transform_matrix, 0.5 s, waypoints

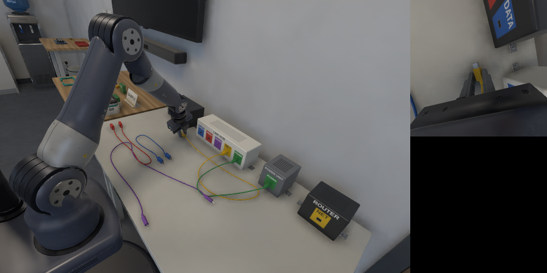R 578 210 22, 34 24 -91, 94 -1 35, 19. Base. Camera 95 -448 550, 58 60 -55, 76 -65 10
matrix: -0.081 0.936 0.343 0.578 0.970 -0.006 0.243 0.210 0.230 0.352 -0.907 0.022; gripper: 0.019
base: 0.000 0.000 0.000

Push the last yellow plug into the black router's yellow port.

matrix: -0.079 0.937 0.341 0.581 0.970 -0.006 0.243 0.210 0.230 0.350 -0.908 0.020; gripper: 0.015
